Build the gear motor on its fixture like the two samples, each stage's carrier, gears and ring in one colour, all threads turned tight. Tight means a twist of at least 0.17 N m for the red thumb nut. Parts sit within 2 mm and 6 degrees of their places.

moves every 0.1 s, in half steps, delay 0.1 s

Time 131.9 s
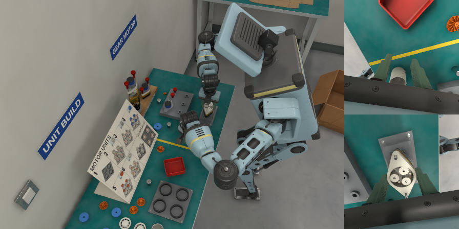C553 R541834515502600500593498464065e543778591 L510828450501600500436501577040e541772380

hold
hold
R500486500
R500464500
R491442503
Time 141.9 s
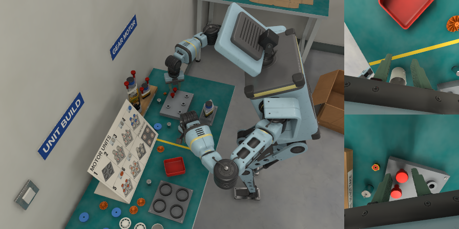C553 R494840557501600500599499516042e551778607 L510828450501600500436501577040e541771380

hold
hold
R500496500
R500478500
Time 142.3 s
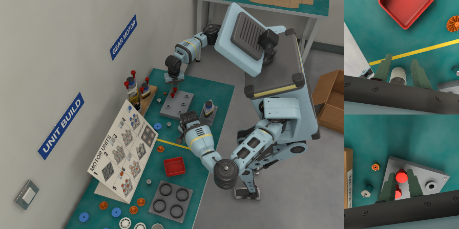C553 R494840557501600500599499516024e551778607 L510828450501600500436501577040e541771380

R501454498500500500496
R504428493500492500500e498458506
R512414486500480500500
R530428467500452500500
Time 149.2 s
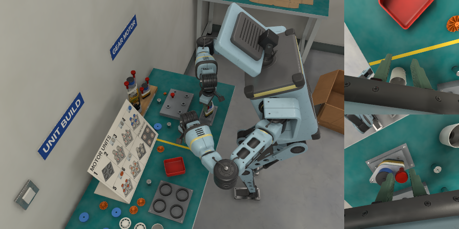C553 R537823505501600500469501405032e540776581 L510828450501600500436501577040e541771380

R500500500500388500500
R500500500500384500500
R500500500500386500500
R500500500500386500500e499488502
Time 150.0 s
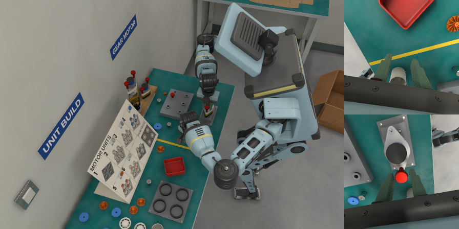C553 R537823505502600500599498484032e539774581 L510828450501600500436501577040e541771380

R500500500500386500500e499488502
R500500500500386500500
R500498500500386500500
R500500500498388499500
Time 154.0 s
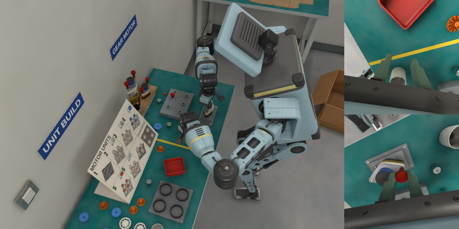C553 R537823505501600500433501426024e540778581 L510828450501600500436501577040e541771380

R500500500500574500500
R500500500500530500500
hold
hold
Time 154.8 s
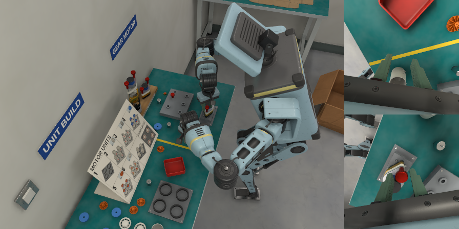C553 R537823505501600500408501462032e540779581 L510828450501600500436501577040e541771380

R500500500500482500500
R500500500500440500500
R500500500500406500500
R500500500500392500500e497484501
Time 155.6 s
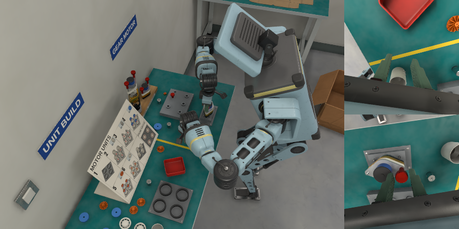C553 R537823505501600500496500400032e540776581 L510828450501600500436501577040e541771380

R500498500500392500500e499488502
R500500500500392500500
R500500500500392500500
R500500500501392498500
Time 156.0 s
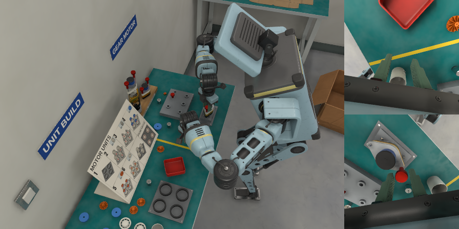C553 R538823505501600500571499429032e539774581 L510828450501600500436500577040e541771380

R500500500500392500500
R500500500498392499500e501490503
R500500500498390499500
R500498500500392500500
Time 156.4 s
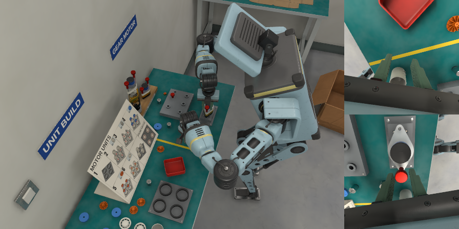C553 R537823505501600500600499504032e539773581 L510828450501600500436500577040e541771380

R500500500500392500500
R500500500500392500500
R500500500500390500500e499490502
R500498500500390500500
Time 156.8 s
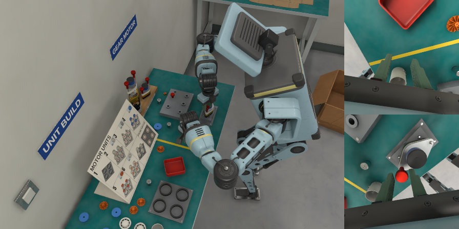C553 R537823505502600500565499576032e539772581 L510828450501600500436501577040e541771380

R500498500500392500500
R500500500498392499500
R500500500498390499500
R500500500498392499500e500492500
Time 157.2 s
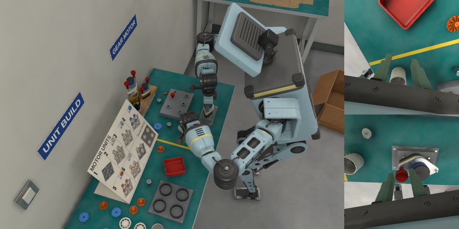C553 R537823505502600500488500599032e539771581 L510828450501600500436501577040e541771380

R500500500499392502500
R500500500499390502500
R500500500500408500487
R498500499500450500500
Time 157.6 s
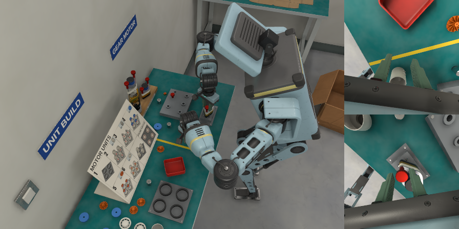C553 R538823505501600500419501559032e539770581 L510828450501600500436500577040e541771380

hold
R500500500
R500500500500518500500
R500500500500562500500
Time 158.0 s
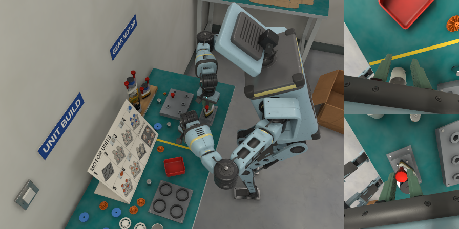C553 R537823505501600500413501549024e539770581 L510828450501600500436501577040e541771380

R500500500500598500500e500498500
R500500500500610500500
R500500500500612500500
R500500500500612500500
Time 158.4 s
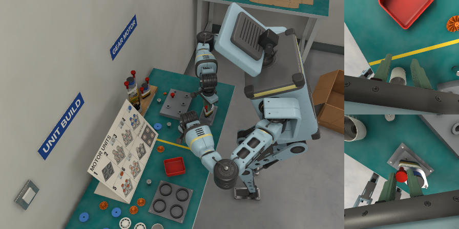C553 R537823505501600500467500594024e539771581 L510828450501600500436501577040e541771380

R500500500500612500500e500500500
R500500500500612500500
R500500500500612500500
R500500500501612498500
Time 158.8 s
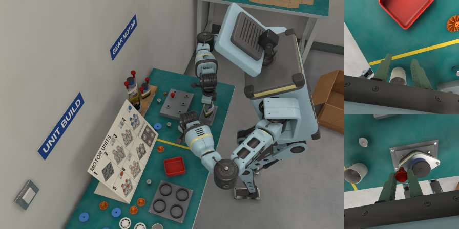C553 R538823505501600500550500587024e539772582 L510828450501600500436501577040e541771380

R500500500501612498500e499500497
R500500500502612501500
R500500500502614501500
R500500500500612500500
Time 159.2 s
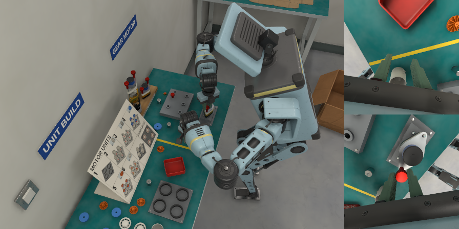C553 R537823505501600500598499520024e539773581 L510828450501600500436501577040e541771380

R500500500500612500500
R500500500500614500500e500502500
R500500500500614500500
R500500500500612500500
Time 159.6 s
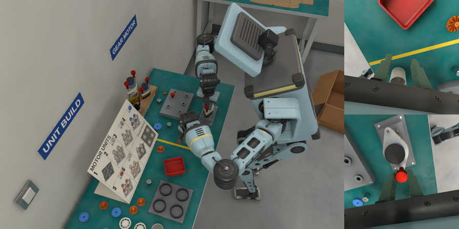C553 R537823505501600500579499439024e539774581 L510828450501600500436501577040e541771380

R500500500500614500500
R500500500500612500500e501504498
R500500500500612500500
R500500500501612498500
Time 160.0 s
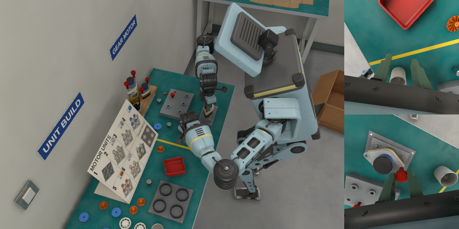C553 R538823505501600500506500400024e540776581 L510828450501600500436500577040e541771380

R500500500501612498500
R500500500502612501500e499504497
R500500500502612501500
R500500500500602500500
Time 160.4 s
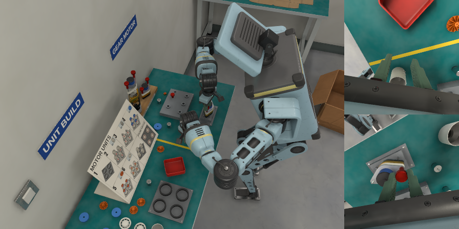C553 R538823505501600500429501429024e540777581 L510828450501600500436501577040e541771380

R500500500500562500500
hold
hold
R500500500500500500510
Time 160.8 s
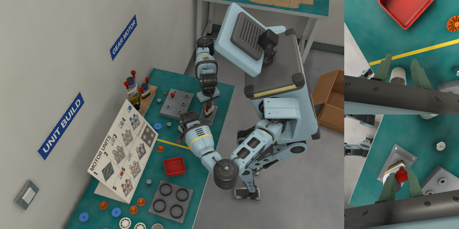C553 R538823505501600500408501461024e540779581 L510828450501600500436501577040e541771380

R500500500500500500508
hold
R500500500500470500500e496468502
R500500500500424500500e495458504
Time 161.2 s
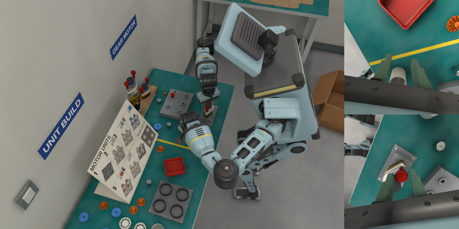C553 R538823505501600500409501458032e540776581 L510828450501600500436501577040e541771380

R500500500500396500500
R500500500500388500500
R500500500500388500500
R500500500498388499500e500490500
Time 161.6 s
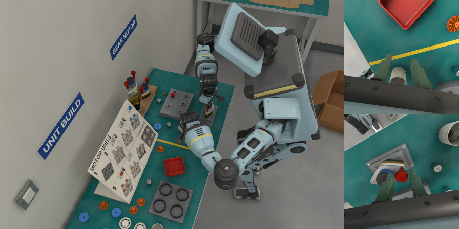C553 R537823505501600500464501407032e539773581 L510828450501600500436501577040e541771380

R500500500498386499500
R499500502500388500500
R500502500500390500500
R500500500500388500500
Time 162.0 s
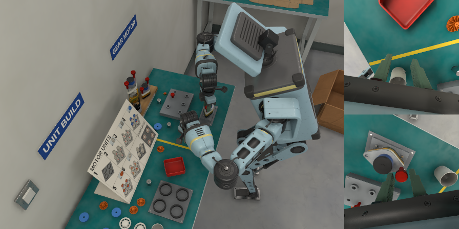C553 R537823505501600500547499412032e539772581 L510828450501600500436501577040e541771380

R500500500500388500500e499490502
R500500500500386500500
R500498500500388500500
R500498500500388500500
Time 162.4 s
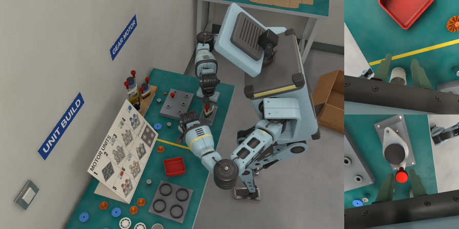C553 R537823505501600500597499478032e539771581 L510828450501600500436501577040e541771380

R500500500500388500500
R500500500500388500500e500492500
R500500500500388500500
R500500500498386499500
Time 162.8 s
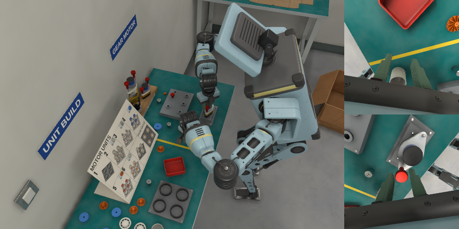C553 R537823505501600500582499558032e539769581 L510828450501600500436500577040e541771380

R500502500498386499500
R500500500500388500500e499492502
R500500500500388500500
R500500500500388500500
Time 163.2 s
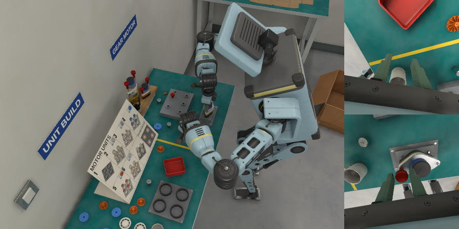C553 R537823505501600501509499600032e539769581 L510828450501600500436501577040e541771380

R500500500498388499500
R500500500498388499500e501494503
R500500500500390500500
R500500500499408502487
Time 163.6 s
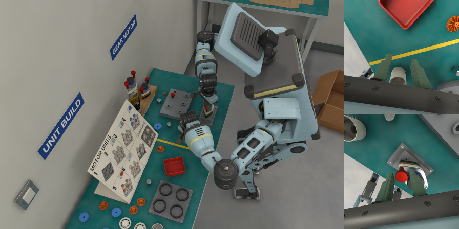C553 R537823505502600500432501573032e539768581 L510828450501600500436500577040e541771380

R500500500500452500500
hold
hold
R500500500500522500500
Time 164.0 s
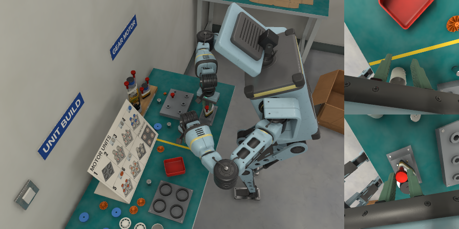C553 R537823505501600501412501548024e539768581 L510828450501600500436501577040e541771380

R500500500500566500500
R500500500500600500500e501500503
R500500500500612500500
R500500500500612500500
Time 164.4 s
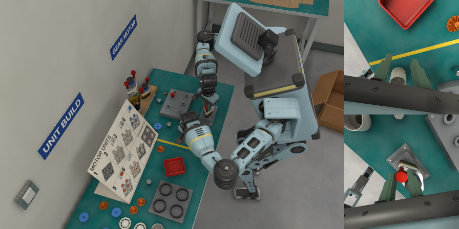C553 R537823505502600500450500587024e539769581 L510828450501600500436500577040e541771380

R500500500500610500500
R500500500502612501500e499498497
R500500500502612501500
R500500500500612500500
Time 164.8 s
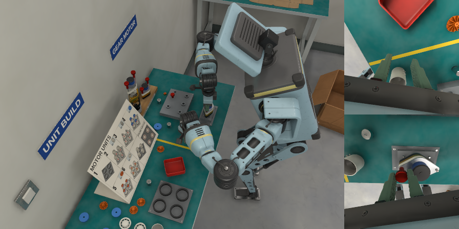C553 R537823505501600500531500595024e539769581 L510828450501600500436501577040e541771380

R500500500500614500500e500500500
R500500500500614500500
R500500500500612500500
R500500500501612498500
